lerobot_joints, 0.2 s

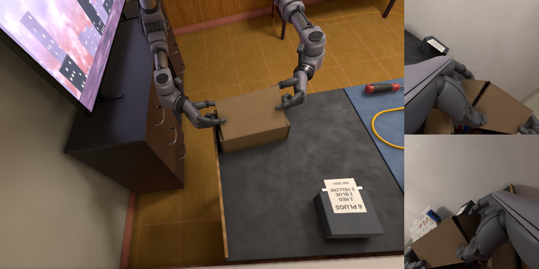R joints -19 8 107 92 -42 -6, 396 -92 131, 15 97 -17, 99 -14 7, 44, tips 16 5 124, 24 85 126, 5 44 72, -11 40 64, -27 38 58. L joints -19 7 107 91 -42 -5, 397 89 132, 15 -97 -17, -99 -14 -7, 45, tips 15 -4 125, 24 -85 126, 5 -44 70, -11 -41 62, -27 -38 56. Torso joints 555. Base. Camera 835 -107 700, -55 -9 -83, 15 97 -20
{"right_j1.pos": -18.9, "right_j2.pos": 8.3, "right_j3.pos": 107.1, "right_j4.pos": 92.0, "right_j5.pos": -41.7, "right_j6.pos": -6.3, "right_grip.pos": 46, "right_thumb_x.pos": 15.6, "right_thumb_y.pos": 5.4, "right_thumb_z.pos": 124.5, "right_index_x.pos": 24.0, "right_index_y.pos": 85.2, "right_index_z.pos": 125.7, "right_middle_x.pos": 5.0, "right_middle_y.pos": 44.0, "right_middle_z.pos": 72.1, "right_ring_x.pos": -11.4, "right_ring_y.pos": 40.2, "right_ring_z.pos": 64.0, "right_little_x.pos": -27.1, "right_little_y.pos": 37.9, "right_little_z.pos": 57.5, "left_j1.pos": -18.8, "left_j2.pos": 7.4, "left_j3.pos": 107.3, "left_j4.pos": 90.6, "left_j5.pos": -41.9, "left_j6.pos": -5.3, "left_grip.pos": 47, "left_thumb_x.pos": 15.0, "left_thumb_y.pos": -4.5, "left_thumb_z.pos": 124.6, "left_index_x.pos": 24.0, "left_index_y.pos": -85.5, "left_index_z.pos": 126.0, "left_middle_x.pos": 5.0, "left_middle_y.pos": -43.8, "left_middle_z.pos": 70.2, "left_ring_x.pos": -11.5, "left_ring_y.pos": -40.9, "left_ring_z.pos": 62.1, "left_little_x.pos": -27.2, "left_little_y.pos": -37.9, "left_little_z.pos": 56.3, "t1.pos": 554.9, "forward.pos": 0.0, "left.pos": 0.0, "turn_left.pos": 0.0}

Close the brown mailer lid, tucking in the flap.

{"right_j1.pos": -19.6, "right_j2.pos": 8.7, "right_j3.pos": 107.0, "right_j4.pos": 92.8, "right_j5.pos": -41.1, "right_j6.pos": -15.6, "right_grip.pos": 30, "right_thumb_x.pos": 15.0, "right_thumb_y.pos": 12.2, "right_thumb_z.pos": 124.5, "right_index_x.pos": 24.0, "right_index_y.pos": 80.3, "right_index_z.pos": 125.7, "right_middle_x.pos": 5.0, "right_middle_y.pos": 43.9, "right_middle_z.pos": 69.2, "right_ring_x.pos": -11.4, "right_ring_y.pos": 40.2, "right_ring_z.pos": 61.1, "right_little_x.pos": -27.1, "right_little_y.pos": 37.8, "right_little_z.pos": 56.1, "left_j1.pos": -19.2, "left_j2.pos": 8.2, "left_j3.pos": 106.7, "left_j4.pos": 92.7, "left_j5.pos": -41.6, "left_j6.pos": -15.9, "left_grip.pos": 30, "left_thumb_x.pos": 14.5, "left_thumb_y.pos": -13.5, "left_thumb_z.pos": 124.6, "left_index_x.pos": 24.0, "left_index_y.pos": -79.5, "left_index_z.pos": 126.0, "left_middle_x.pos": 5.0, "left_middle_y.pos": -43.8, "left_middle_z.pos": 69.7, "left_ring_x.pos": -11.5, "left_ring_y.pos": -40.9, "left_ring_z.pos": 61.6, "left_little_x.pos": -27.3, "left_little_y.pos": -38.0, "left_little_z.pos": 56.4, "t1.pos": 554.7, "forward.pos": 0.0, "left.pos": 0.0, "turn_left.pos": 0.0}
